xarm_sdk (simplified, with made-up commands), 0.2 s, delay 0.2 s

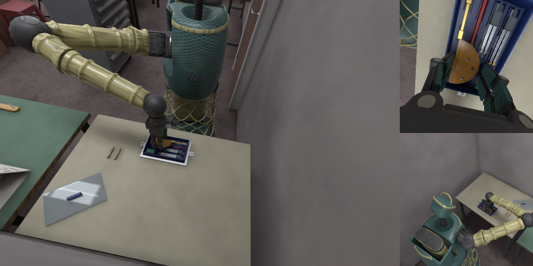R 574 -148 48, 0 0 -100, 99 -16 0, 58. Base. Camera 1061 -32 776, -60 8 -80, 0 99 10
arm.set_servo_cartesian([573.6, -148.1, 48.0, 179.9, -0.2, 81.0])
arm.set_gripper_position(443)
base.move(0.0, 0.0, 0.0)

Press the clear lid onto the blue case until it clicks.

arm.set_servo_cartesian([628.5, -209.1, 88.2, 179.9, -0.2, 88.0])
arm.set_gripper_position(269)
